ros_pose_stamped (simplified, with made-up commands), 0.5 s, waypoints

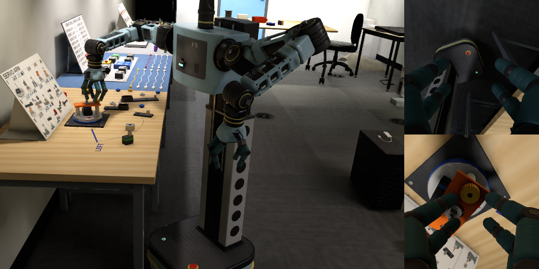R 340 -408 113, 8 3 -100, -35 94 0, 31, tips 18 -24 131, 19 24 131, -19 23 131, -19 -23 131. L 279 438 136, -6 -17 -98, 94 -34 0, 54, tips 19 35 131, 19 -35 131, -19 -35 131, -19 35 131. Base. Camera 1052 1287 674, -58 -73 -37, -80 60 6
right_pose: {position: {x: 0.3397, y: -0.4081, z: 0.1129}, orientation: {x: -0.177, y: 0.983, z: 0.007, w: 0.041}}
right_gripper: {position: 0.0314}
right_thumb: {thumb_x: 0.0183, thumb_y: -0.0238, thumb_z: 0.1310}
right_index: {index_x: 0.0186, index_y: 0.0238, index_z: 0.1313}
right_middle: {middle_x: -0.0186, middle_y: 0.0230, middle_z: 0.1312}
right_ring: {ring_x: -0.0186, ring_y: -0.0228, ring_z: 0.1312}
left_pose: {position: {x: 0.2795, y: 0.4378, z: 0.1361}, orientation: {x: 0.816, y: 0.571, z: -0.072, w: 0.053}}
left_gripper: {position: 0.0542}
left_thumb: {thumb_x: 0.0186, thumb_y: 0.0352, thumb_z: 0.1313}
left_index: {index_x: 0.0186, index_y: -0.0352, index_z: 0.1314}
left_middle: {middle_x: -0.0186, middle_y: -0.0352, middle_z: 0.1314}
left_ring: {ring_x: -0.0186, ring_y: 0.0352, ring_z: 0.1314}
base: {forward: 0.0000, left: 0.0000, turn_left: 0.000}

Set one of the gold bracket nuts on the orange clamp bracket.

right_pose: {position: {x: 0.3236, y: -0.4161, z: 0.1149}, orientation: {x: -0.234, y: 0.972, z: -0.001, w: 0.002}}
right_gripper: {position: 0.0306}
right_thumb: {thumb_x: 0.0183, thumb_y: -0.0243, thumb_z: 0.1310}
right_index: {index_x: 0.0186, index_y: 0.0237, index_z: 0.1314}
right_middle: {middle_x: -0.0186, middle_y: 0.0217, middle_z: 0.1305}
right_ring: {ring_x: -0.0186, ring_y: -0.0276, ring_z: 0.1315}
left_pose: {position: {x: 0.2800, y: 0.4373, z: 0.1363}, orientation: {x: 0.817, y: 0.570, z: -0.071, w: 0.052}}
left_gripper: {position: 0.0536}
left_thumb: {thumb_x: 0.0186, thumb_y: 0.0346, thumb_z: 0.1315}
left_index: {index_x: 0.0186, index_y: -0.0351, index_z: 0.1315}
left_middle: {middle_x: -0.0186, middle_y: -0.0351, middle_z: 0.1315}
left_ring: {ring_x: -0.0186, ring_y: 0.0352, ring_z: 0.1315}
base: {forward: 0.0002, left: 0.0004, turn_left: 0.001}
